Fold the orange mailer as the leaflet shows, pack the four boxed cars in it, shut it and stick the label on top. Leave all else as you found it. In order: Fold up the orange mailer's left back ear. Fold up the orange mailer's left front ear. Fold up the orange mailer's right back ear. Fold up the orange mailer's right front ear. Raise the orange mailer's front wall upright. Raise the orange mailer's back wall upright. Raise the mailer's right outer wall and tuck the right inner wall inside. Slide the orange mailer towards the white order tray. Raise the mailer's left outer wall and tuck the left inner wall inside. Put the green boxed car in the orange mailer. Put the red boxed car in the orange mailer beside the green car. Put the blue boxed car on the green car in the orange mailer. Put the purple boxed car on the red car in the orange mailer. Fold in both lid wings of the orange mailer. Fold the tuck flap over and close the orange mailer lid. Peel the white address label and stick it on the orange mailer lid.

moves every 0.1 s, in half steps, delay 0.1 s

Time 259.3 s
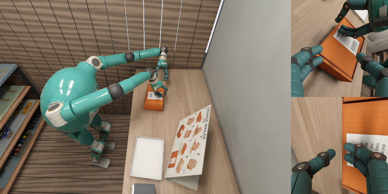C548 R535730456546588494412547510014t500484646i512516647m488515647e460663403 L534718495489561422418450472063t500540646i512461647m488460646e468700540

R500512494
R500516500500500500500
R500514500
R500512500
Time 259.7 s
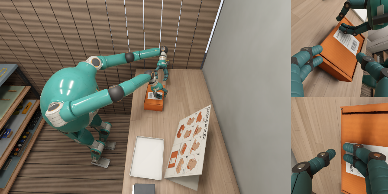C548 R535731455547588494412547510012t500484646i512513646m488513646e461663402 L534718495489561422418450472063t500540646i512461647m488460646e468700540

R503506500i500503501m500503501
R503494500
R490486502i500504502m500504501
R461488506i500502501
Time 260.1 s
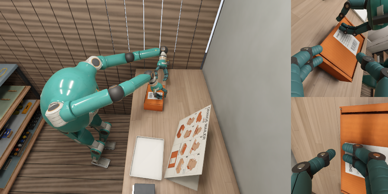C548 R535731455546589494412547510013t500484646i512515646m488515647e461662402 L534719495489561422418450472063t500540646i512461647m488460646e468700540

R448498505m500501500e496458483
R469508502i500499500m500499500
R493514502
R502518501
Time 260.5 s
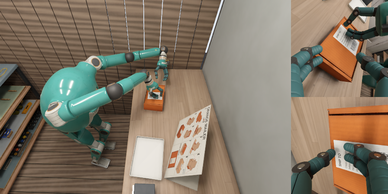C548 R527731456547588494412547510014t500484646i512515647m488515647e460657400 L534718495489561422418450472063t500540646i512461647m488460646e468700540

R500512500
R500512500i500502500m500501500
hold
Ri500505501m500504501
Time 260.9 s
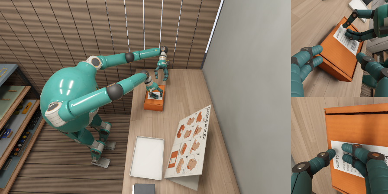C548 R527732456546588494412547510011t500484646i512512645m488512645e460657400 L534718495489561422418450472063t500540646i512461647m488460646e468700540

hold
Ri500506502m500505502
Ri500507503m500506503
R501498498t500493500i500514502m500513502
R500476494t500485500i500525502m500524502
R492458485t500478500i500533500m500535499
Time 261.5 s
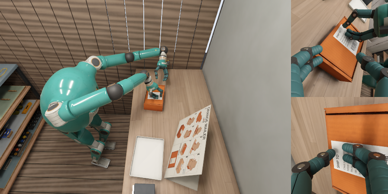C548 R527731456546588494412547510020t500481646i512518646m488518647e460656399 L534719495489561422418450472063t500540646i512461647m488460646e468700540

R480452465t500478500i500526499m500526499
R469456447i500512499m500512499
R465464436i500502500m500501500
R464468432i500498500m500497500
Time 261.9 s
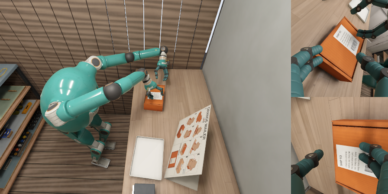C548 R521720445547588494412547510071t500457646i512545646m488545646e459644386 L534718495489561422418450472063t500540646i512461647m488460646e468700540

R461468432
R461468432
R461470432i500499500e472454434
R467474443500498500500
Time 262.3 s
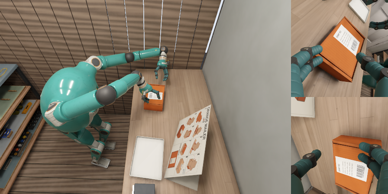C548 R513714431547588494412547511070t500456646i512544646m488543646e454633371 L534718495489561422418450472063t500540646i512461647m488460646e468700540

R482486469
hold
hold
hold
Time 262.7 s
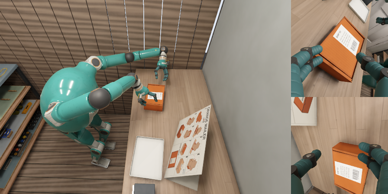C548 R510712425547588495412547510070t500456646i512543646m488543646e452631366 L534718495489561422418450472063t500540646i512461647m488460646e468700540

hold
hold
R500500500
hold
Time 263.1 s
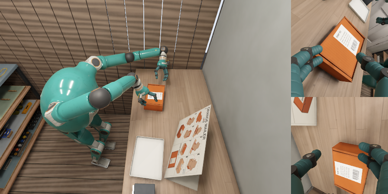C548 R510712426547588495412547510070t500456646i512543646m488543646e452631366 L534718495489561422418450472063t500540646i512461647m488460646e468700540

hold
hold
hold
hold
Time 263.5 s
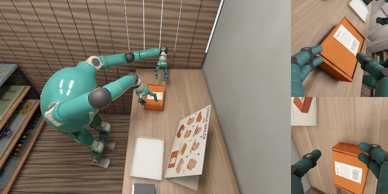C548 R510712426547588495412547510070t500456646i512543646m488543646e452631366 L534718495489561422418450472063t500540646i512461647m488460646e468700540

done
